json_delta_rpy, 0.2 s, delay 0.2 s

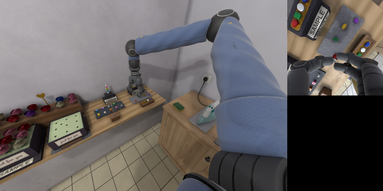R 746 -245 71, 0 1 -100, -78 -63 -1, 3, tips 0 -15 159, 15 13 161, -15 7 158. Camera 136 -42 531, 74 -33 -59, -41 -91 0

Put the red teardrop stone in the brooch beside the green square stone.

{"arm": {"position": {"x": -19.9, "y": -9.3, "z": 0.3}, "rotation": {"roll": 0.2, "pitch": 0.3, "yaw": -15.6}, "grip": 0.00, "index": {"index_x": 0.0, "index_y": -1.1, "index_z": -0.8}}}
